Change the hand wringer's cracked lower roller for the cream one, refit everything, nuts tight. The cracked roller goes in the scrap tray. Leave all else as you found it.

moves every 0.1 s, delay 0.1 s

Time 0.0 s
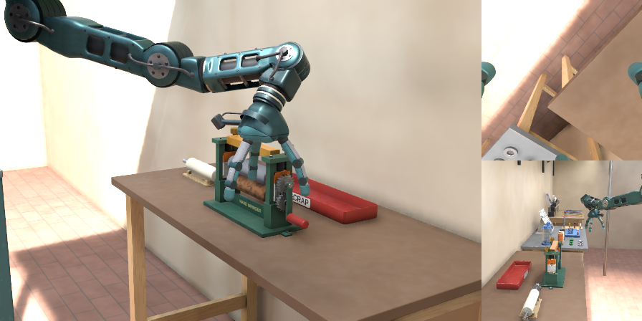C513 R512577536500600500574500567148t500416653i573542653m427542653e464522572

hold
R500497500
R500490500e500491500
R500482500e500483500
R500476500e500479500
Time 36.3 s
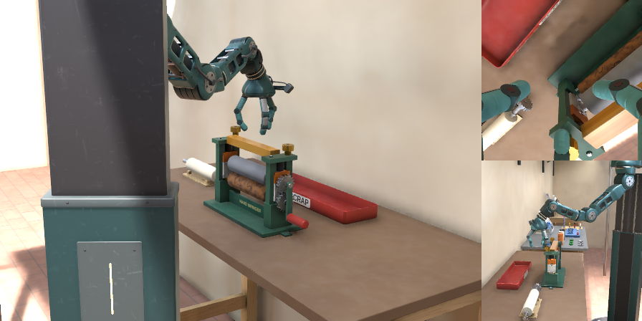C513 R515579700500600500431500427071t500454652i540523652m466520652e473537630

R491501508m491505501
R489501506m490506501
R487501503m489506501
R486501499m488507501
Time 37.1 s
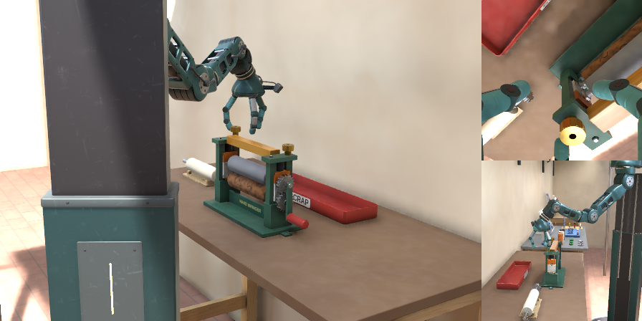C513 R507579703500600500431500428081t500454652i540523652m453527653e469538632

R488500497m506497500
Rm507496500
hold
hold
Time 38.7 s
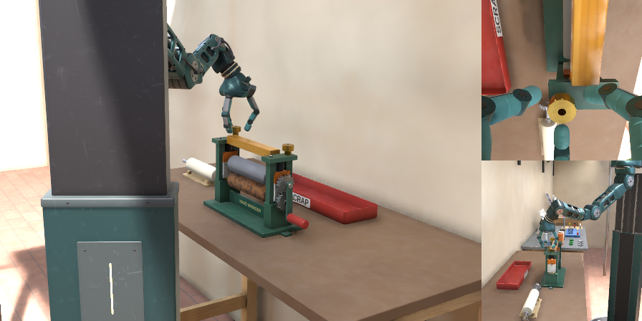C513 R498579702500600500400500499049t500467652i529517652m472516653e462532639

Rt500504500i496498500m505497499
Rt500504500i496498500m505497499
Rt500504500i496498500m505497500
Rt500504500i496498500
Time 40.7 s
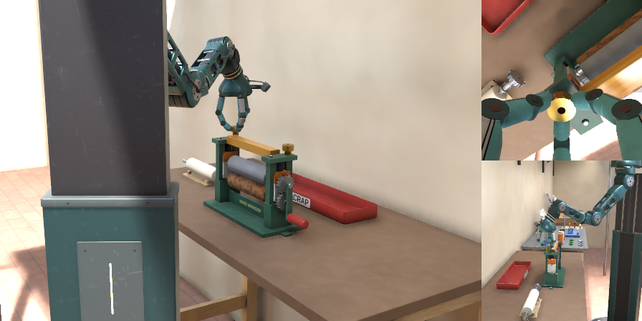C513 R498579702500600500442500419023t500480652i517510652m484509652e464542630

hold
R501498500
hold
hold
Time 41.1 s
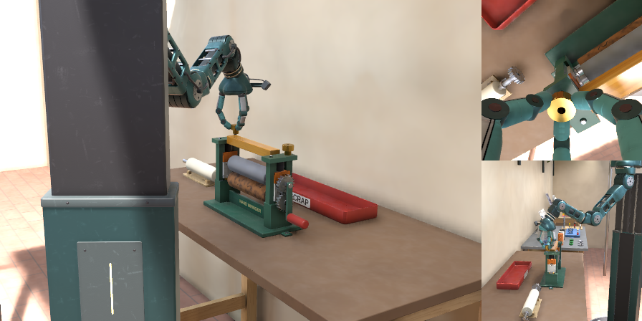C513 R498577702500600500444500417023t500480652i517510652m484509652e465542630

R501492500
R500486499500501500500
R497485491500507500500
R491489481499514500500t500511495i488492494m513491493
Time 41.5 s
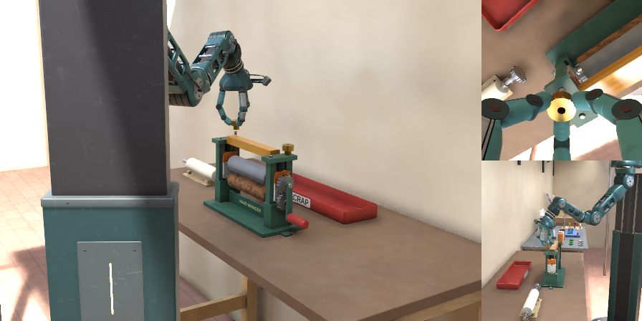C513 R498573702500600500442501418023t500480652i517510652m484509652e465541630

R484497467499520500500i487492493m514491493
R480506456500524500500t500513494i485490492m516490491
R479517452500525500500t500515493i483489490m518488489
R482525453499526500500i482489490m519488489
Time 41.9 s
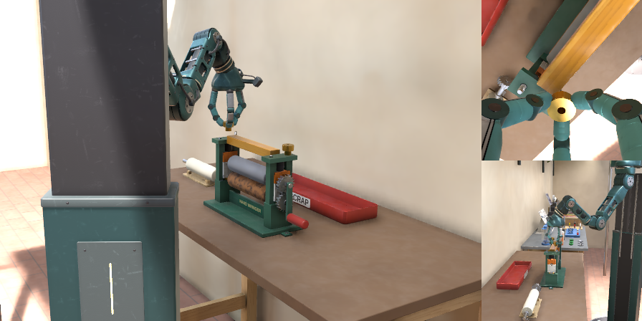C513 R491574686500600501420501440023t500480652i518510652m484509652e460549624

R486533458499526500500i482489490m519488489
R489539463499525500500i482489490m519488489
R493544467499524500500t500516492i482488489m518488489
R496547470499522500500i482488489m518488489
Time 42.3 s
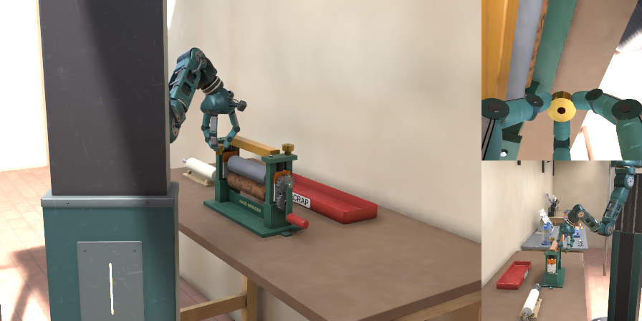C513 R486589669501600500403501474023t500480652i517510652m484509652e453560609

R498549473500520499500i483488489m518488489
R499549474500519499500i483488490m518488489
R500549474500518500500i483488490m518488489
R500548475500516500500i483488490m518488489
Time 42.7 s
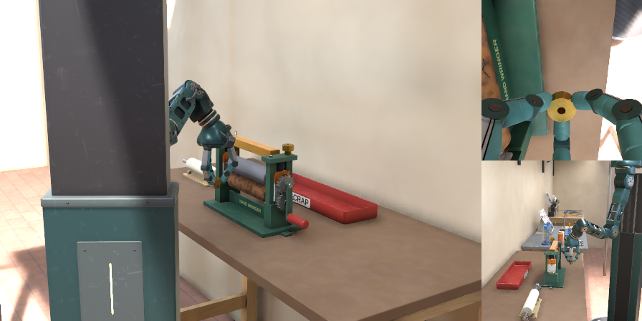C513 R485610657502600500400502504022t500480652i517510651m484509652e449566597

R500545479500513500500i483488490m518488489
R500540485500511500500i483488490m518487489
R500530492500507500500i483488490m518487489
R500518498i483488490m518487489
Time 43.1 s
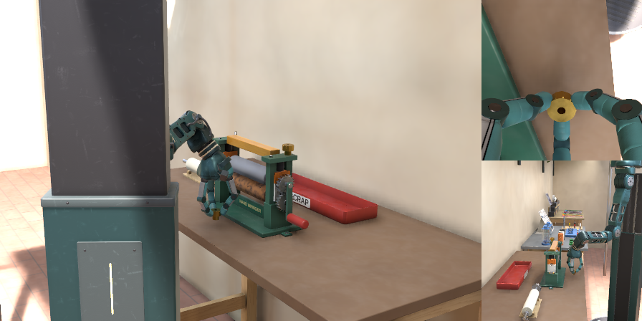C513 R485629649501600500403501523022t500480652i517510651m484509652e447568590

R500508500i483488490m518487489
Ri483488490m518487489
Ri483488490m518487489
Ri483488490m518487489
Rt500497499i501500498m500499498
Rt500495498i504502499m496502499
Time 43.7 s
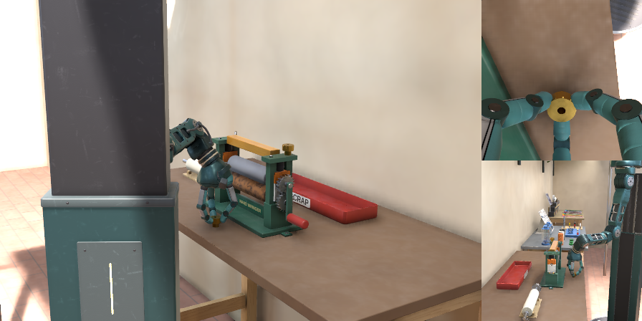C513 R485632649501600500403501524022t500480652i517510651m484509652e447568590

Rt500495498i504502499
Rt500494498i504502499m496503499
Rt500492501i506504501m494504501
Rt500494502i507504501m493504501
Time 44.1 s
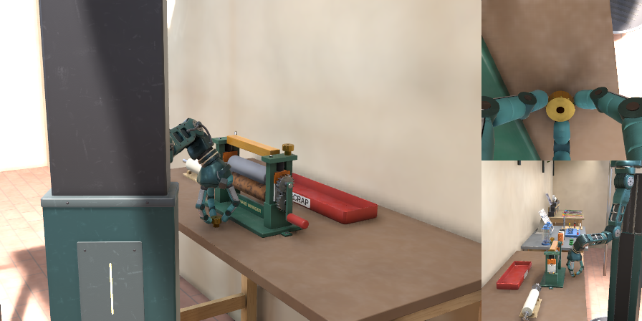C513 R485632649501600500403501524033t500473649i522512650m480512651e447568590

Rt500497503i505503502
hold
hold
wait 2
R500488500
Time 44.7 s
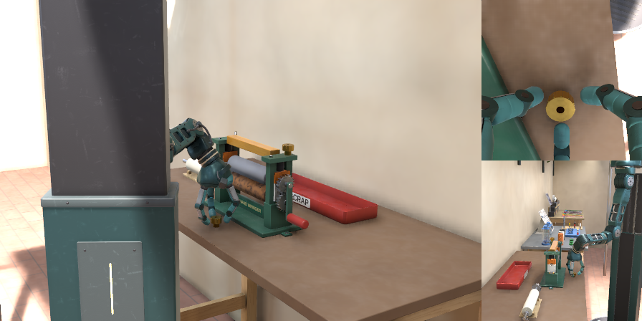C513 R485632649501600500403501524045t500469652i528516652m474515652e447568590

R501474500t500505499i495497499m505497499
R506462500t500502500i499499500m501499500
R511455498500499499500t500503499i497498499m503498499
R516452498t500508497i490494496m510494496
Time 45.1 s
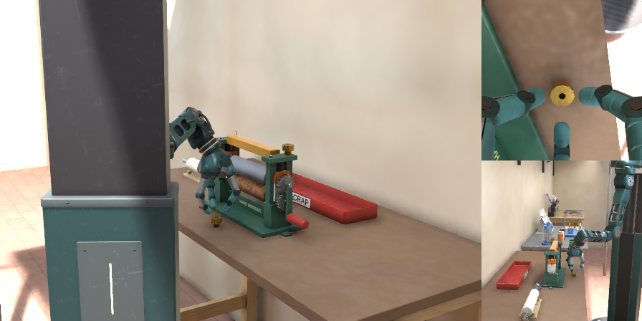C513 R486622649501600500403501524040t500472652i525514652m476514652e448568590

R518452497500499499500t500502500i498499500m502499500
R521453497500499498500t500506498i492495497m508496497
R523455497500499498500t500495502i505503503m494503503
R526457498500499498500
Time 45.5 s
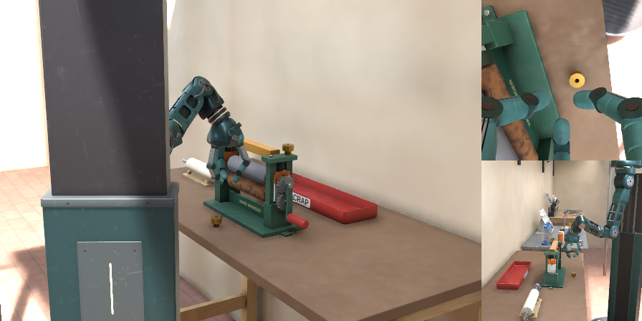C513 R494601647504600501403503522030t500476651i520512650m481511650e451567593

R528457498
R531460498500500499500
R535464498500501499500
R540470499500504499500
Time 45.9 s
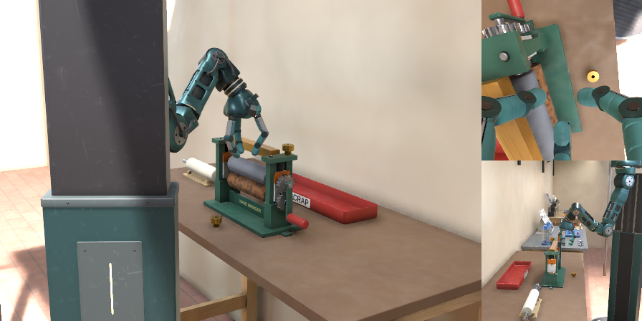C513 R506583646506600501402505521039t500472652i524514653m476514652e459563601

R544477500500508501500
R546488498500515503500
R544498497500521504500
R531508497500519503500
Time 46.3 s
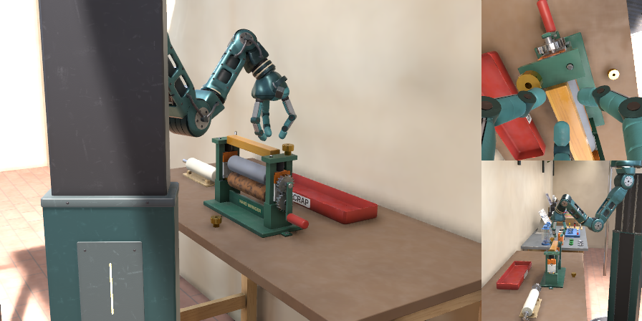C513 R524573646504600501406503534039t500472652i524514653m476514653e473555609

R516515497499514502500
R505517498
R500514500500502499500
R499508500
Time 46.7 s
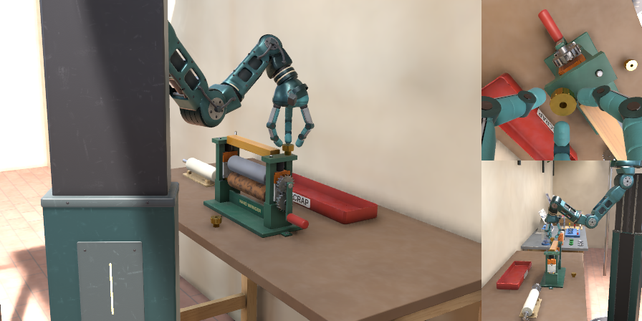C513 R534578644499600499415500553039t500472652i524514653m476514653e479550611

hold
hold
Rt500503500i497498500m503499500
Rt500505500i495497500m504497500
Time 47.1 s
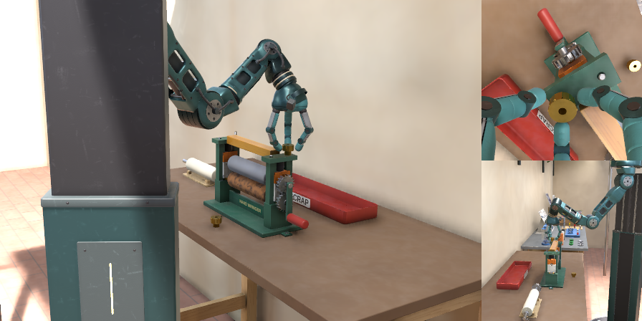C513 R534580644500600500415501553039t500472652i524514653m476514653e478551610

hold
Rt500505500i495497500m505497500
Rt500505500i495497500m505497500
Rt500505500i499500500
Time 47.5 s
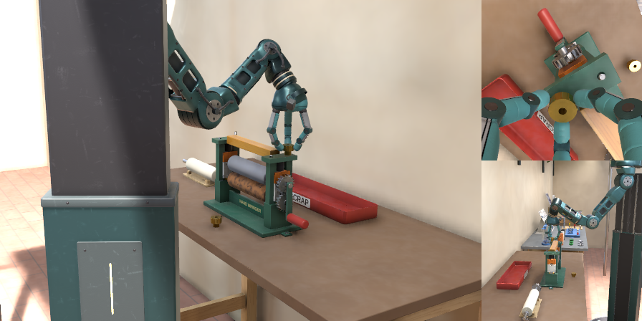C513 R533580644500600500415501553030t500477652i520512653m480511653e478551610

Rt500505500m501500499
Rt500508496i487492493m512493493
Rt500524486i466480476m532482477
Rt500532478i458476464m540477465
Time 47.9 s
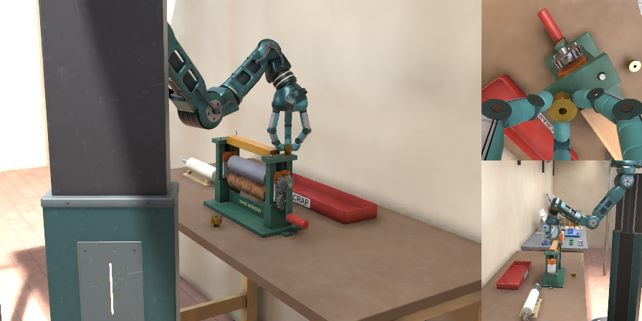C513 R533580644500600500415501553024t500481652i519511653m482510652e478551610

R500499500500498500500i460477466m539478467
R501499500500486500500
R501499500501474500500m538478468
R500499500501468500500t500532478i459476463m540477465
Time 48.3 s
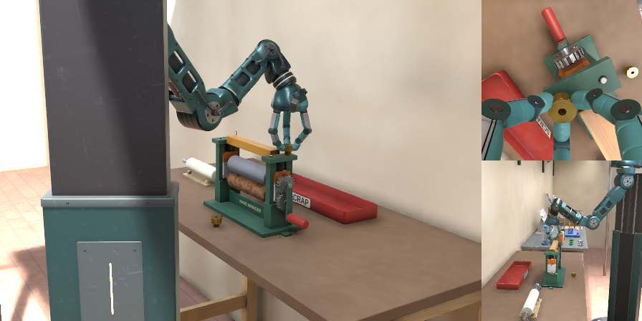C513 R533580644500600499409500541021t500482651i517510652m484509651e477552609

R500499500500466500500t500534476i457475460m542476461
R500499500500466500500
R501499500501466500500
R500499500501467500500
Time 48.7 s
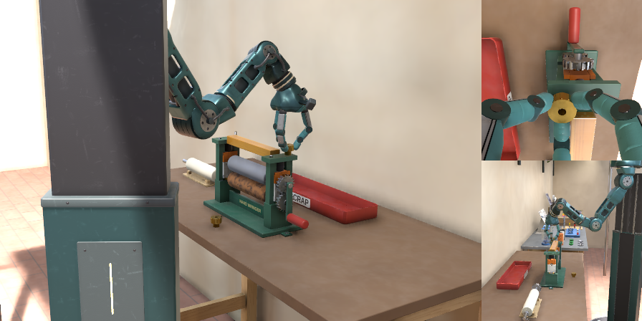C513 R533580644500600500400500491021t500482651i517510652m484509651e475556604

R500499500500469500500t500536474i456475457m543475458
R501499500500481500500t500537472i454474454m545475455
hold
R501499500501499499500t500540468i452473447m547473448
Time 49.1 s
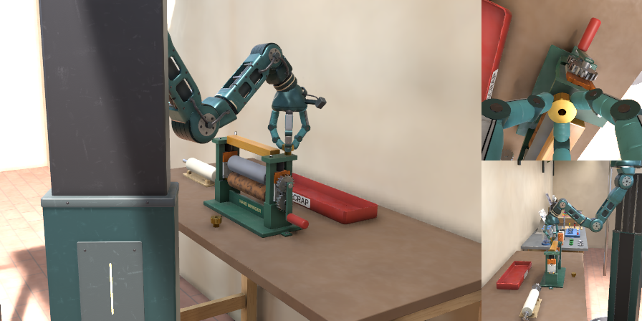C513 R533580644500600500410500457021t500482651i517510652m484509651e475558600

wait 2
Rt500532478i459477464m540477465
Rt500512494i483490491m516491491
Rt500499500i500500501m500500501
Rt500499500i501500500m499500500
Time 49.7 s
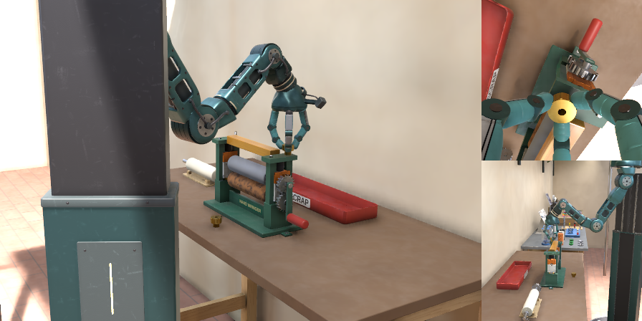C513 R533580644500600500410500456022t500481651i518510652m483510652e475558600

Rt500499500i501501500m499501500
Rt500498500i501501499m499500499
Rt500494500i504503499m496502499
Rt500488500i510506499m490506499
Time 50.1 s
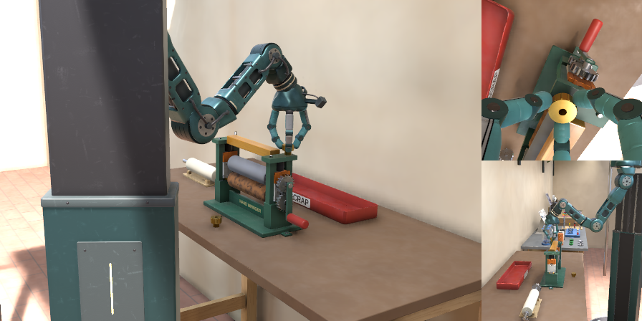C513 R534580644501600501410501456028t500479652i520512653m480511652e475558600

Rt500483501i515508500m483510500
R499500500t500481501i516509501m483510501
Rt500485501i513507501m487507501
hold
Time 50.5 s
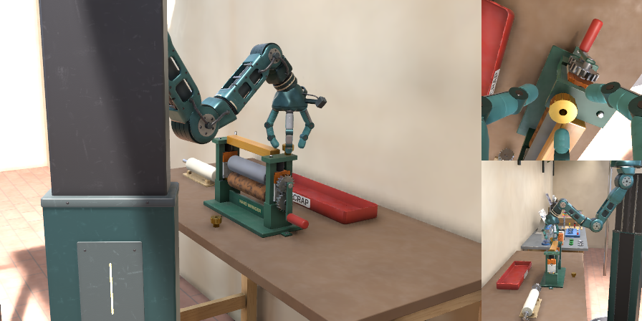C513 R534580644501600501410501456064t500460653i535520653m464521652e475558600

Ri504502500
hold
R501500500499501501500
R504500499499505501500
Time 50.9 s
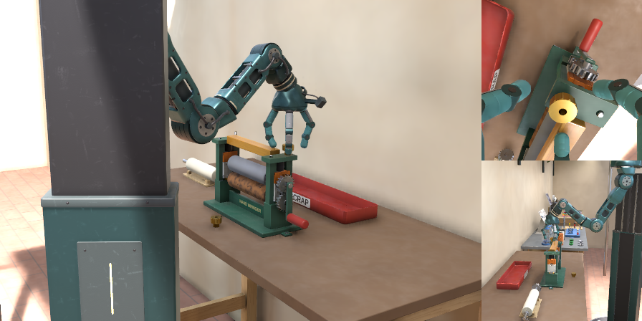C513 R534580644500600500410500457075t500454653i540523653m460523653e475558600

R509500497500508500500
R511500496500510500500
R511500496500510500500
R512500496500506500500
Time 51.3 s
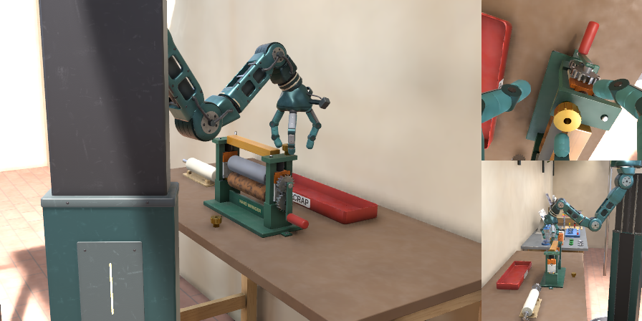C513 R537580643499600500405499468076t500454653i540523653m460523653e477556601

R512499495
R507500492
R501500489
R496500487
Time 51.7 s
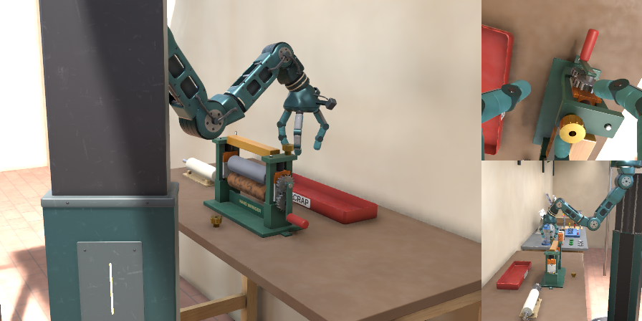C513 R541580641500600500404500471078t500454653i540523653m457525653e480555601

R493500485
R494500484m508496499
R496500483m510494499
R501500485m512493499
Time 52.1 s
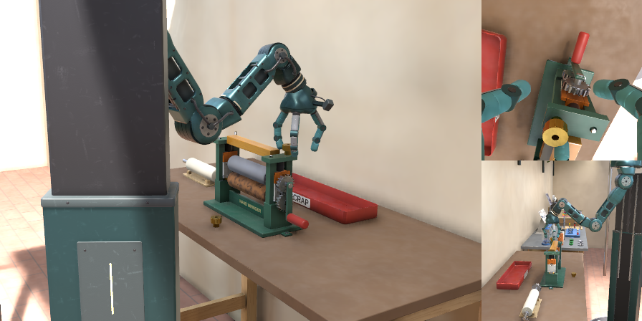C513 R538580636500600500404500471082t500454653i540523653m452527653e478558598

R503500489m513493499
R495500495m512493499
R486500502m510494499
R486500514m501499500
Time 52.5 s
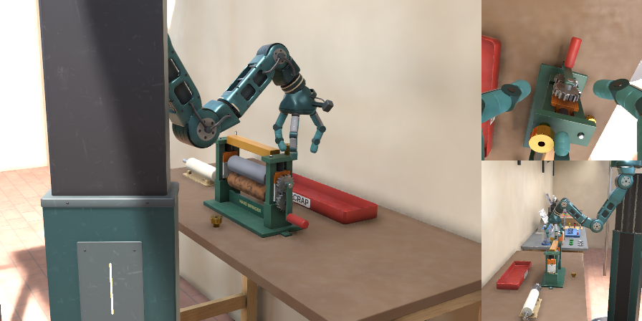C513 R537580632500600500404500471073t500454653i540523653m464521652e476559595

R492499524m496502501
R504500526m494504501
R515500522
R518500510
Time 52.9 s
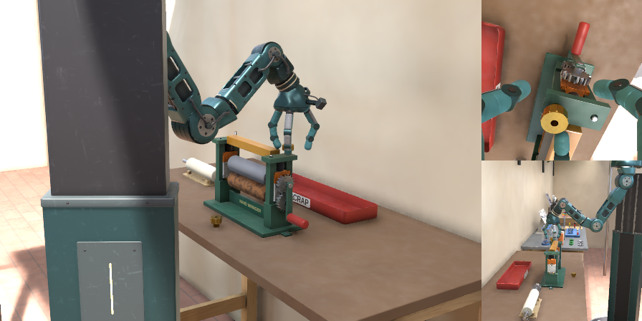C513 R536580641500600500404500471075t500454653i540523653m462522653e476558599

R516500498
R509500490
R501499487
R495499486
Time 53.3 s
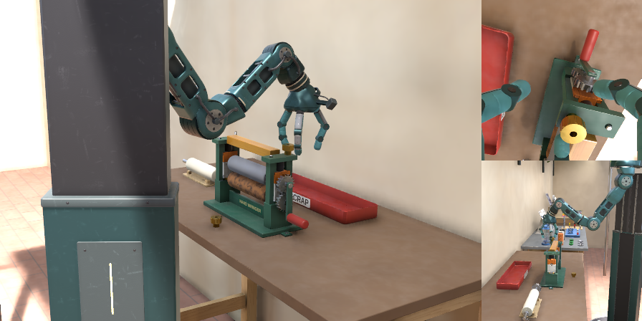C513 R541580641499600500404500471078t500454653i540523653m457525653e480555601

R493500485m505497499
R494500484m508495499
R497500484m510494499
R501500485m512493499
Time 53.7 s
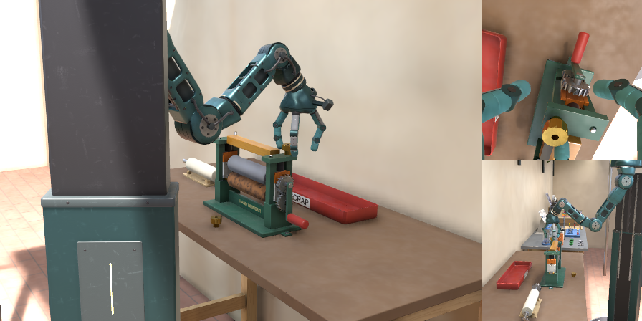C513 R538580636500600500404500471082t500454653i540523653m453527653e478558598

R503500488m513493499
R495500494m513493498
R486500502m510494498
R485500514m501499500
